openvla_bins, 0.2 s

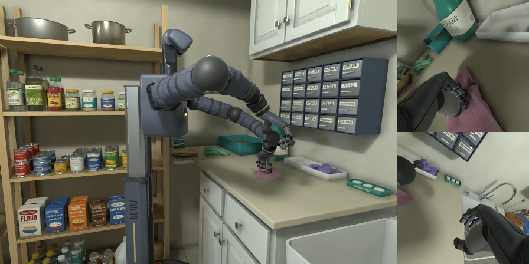R 294 50 873, -1 99 14, 100 3 -9, 39, tips 15 20 124, 21 74 125, 4 74 125, -13 74 122, -28 76 109. L 371 208 1216, -1 99 13, -3 13 -99, 0, tips 15 -34 125, 21 -50 125, 4 -48 125, -13 -48 121, -27 -49 109. Base. Camera 1286, 1 -99 -13

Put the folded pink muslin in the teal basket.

128 128 128 128 128 128 103 128 128 128 128 128 128 128 128 128 128 128 128 128 128 128 128 125 128 128 128 128 0 128 128 128 128 128 128 128 128 128 128 128 128 128 128 128 128 128 128
